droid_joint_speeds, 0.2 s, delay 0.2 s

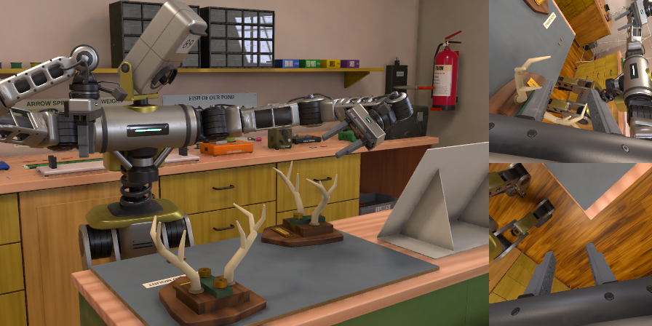R joints 106 52 -65 124 122 -115 -165, 291 -195 272, -2 -2 -100, 92 -39 -1, 44. L joints 108 67 -105 52 -23 115 -48, 417 402 263, -15 -88 -45, -71 -22 67, 50. Torso joints 358. Base. Camera 1568 -394 456, -89 42 -17, 43 90 0

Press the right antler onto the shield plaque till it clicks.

done
